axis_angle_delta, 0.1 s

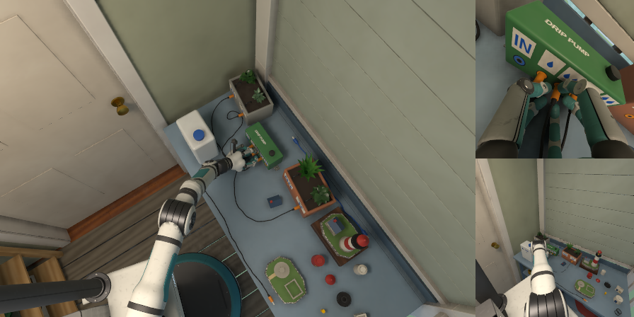R 592 566 33, 81 20 -55, 5 -96 -27, 30, tips 0 -23 147, 21 -7 147, 13 18 147, -14 19 147, -21 -6 147. Base. Camera 418 92 1474, 7 32 -95, 95 -32 -4

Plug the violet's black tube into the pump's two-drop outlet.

position: 0.0 0.0 0.0; rotation: -0.24 0.97 0.00 0.1; thumb: 0.0 0.2 0.0; index: -0.2 0.1 0.0; middle: -0.1 -0.1 0.0; ring: 0.0 0.0 0.1; little: 0.3 0.0 0.0
base: 0.0 0.0 0.0
